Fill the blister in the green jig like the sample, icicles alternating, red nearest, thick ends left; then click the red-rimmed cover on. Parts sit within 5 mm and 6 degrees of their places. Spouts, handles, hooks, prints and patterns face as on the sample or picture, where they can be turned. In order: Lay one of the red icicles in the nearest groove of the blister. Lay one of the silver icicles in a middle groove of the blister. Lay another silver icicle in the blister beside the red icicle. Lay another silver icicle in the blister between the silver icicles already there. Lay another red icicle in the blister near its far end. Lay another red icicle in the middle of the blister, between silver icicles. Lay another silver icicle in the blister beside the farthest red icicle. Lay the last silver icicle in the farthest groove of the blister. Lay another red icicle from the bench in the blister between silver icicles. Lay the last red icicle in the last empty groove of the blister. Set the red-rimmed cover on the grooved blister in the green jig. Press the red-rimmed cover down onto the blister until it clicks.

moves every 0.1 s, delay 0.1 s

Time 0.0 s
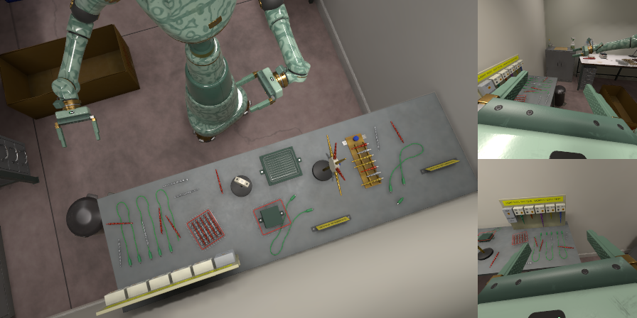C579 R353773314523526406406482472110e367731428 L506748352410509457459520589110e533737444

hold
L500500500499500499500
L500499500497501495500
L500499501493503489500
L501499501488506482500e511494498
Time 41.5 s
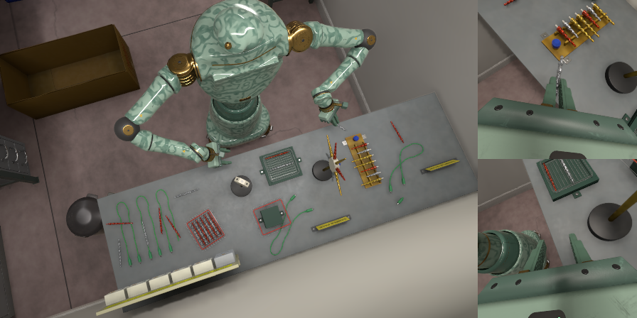C579 R489847315565576507510500401047e398767328 L622847357554576464443500418007e639783432

R500499501 B500434498
B500433498
B500435498
L500499501 B500437498
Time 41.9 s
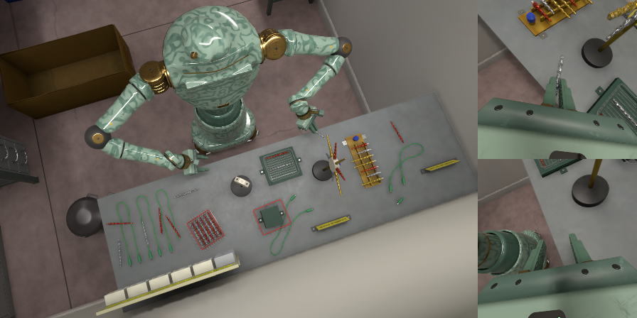C579 R458847306565576506510500400047e364767318 L591847347554576463443500418007e606783421

B500438498
B500440498
B500443498
B500447498
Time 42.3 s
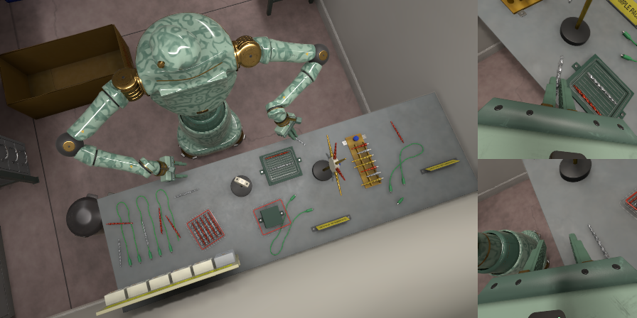C579 R437847300565576506509500400047e345767313 L570847340553576463443500418007e588783414

B500450499
B500455499
B500459499
B500464499
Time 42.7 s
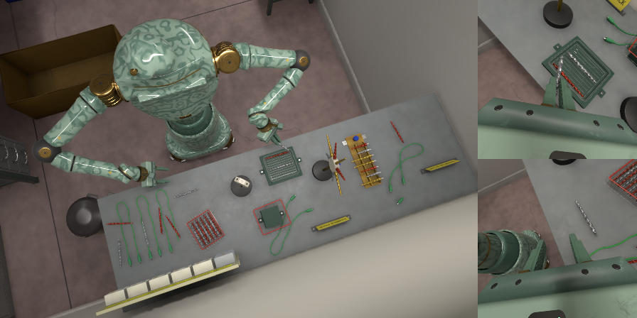C579 R415847293565576506509500400047e321767306 L548847333553576463442500418007e564783406

B500469499
B500474499
B500479499
B500485499
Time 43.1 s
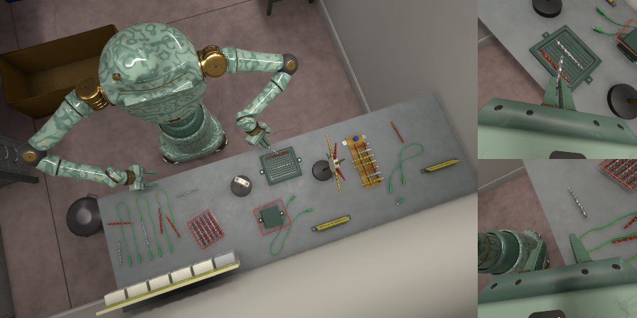C579 R404847290565576506509500400047e310767303 L537847329553576463442500419007e553783403

B500491500
hold
hold
hold
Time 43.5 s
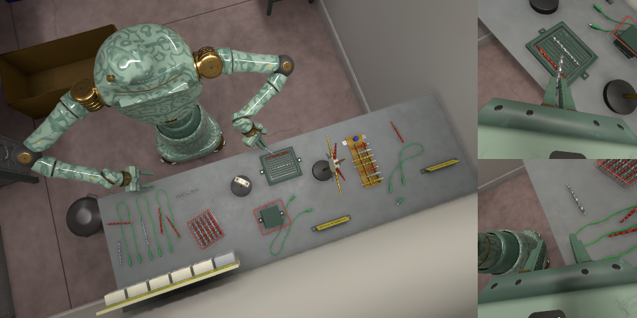C579 R402847289565576506509500400047e307767302 L535847329553576463442500419007e551783402

hold
hold
R498500497500502499500 L501500500500498500500
R496499493500504498500e492506507 L504500500500496500500
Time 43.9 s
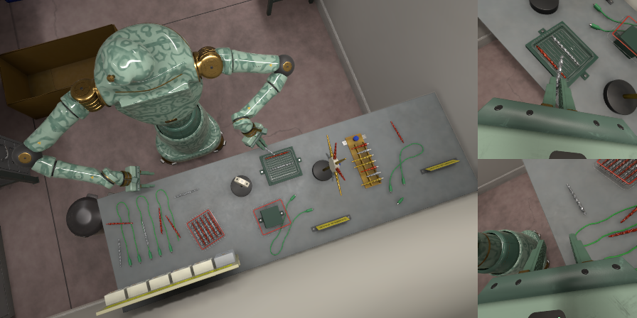C579 R402847289565576505508500400047e307767303 L535847329553576463443500418007e551783402

R492499487500507496500e487511512 L507500500500492500500
R487500481500511494500 L509500500500488500500
R484500476500514492500 L511500499500485500500
R483500473500515491500 L513500498500483500500
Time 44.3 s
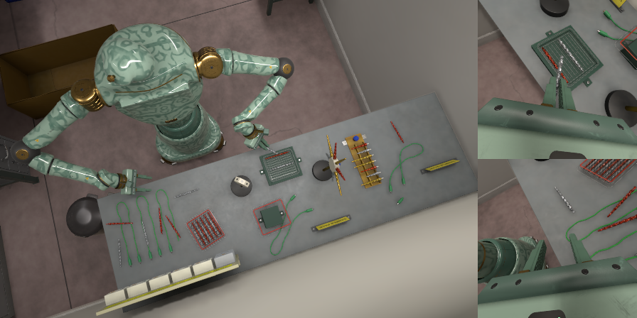C579 R398847283570571497496500400047e303770307 L538847328558576470453500411007e551785400

R482500471499516490500 L513501498500482500500
R482500471498517490500 L512502496500482499500
R481499471498517491500 L510502494499482499500
R481500471498517492500 L509501492499482499500
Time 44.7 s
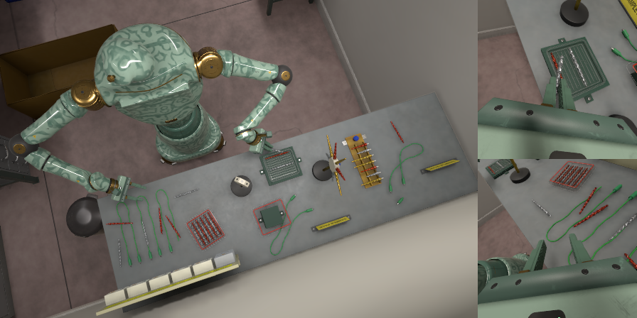C579 R389847269576560476470500405047e296776316 L544848326564576488481500402007e549791392

R480500470498518494500 L507501490500483499500
R480500469498518496500 L506502489500483499500
R480500468498518498500 L506502489500482500500
R479500467499519500500 L506501489500482500500
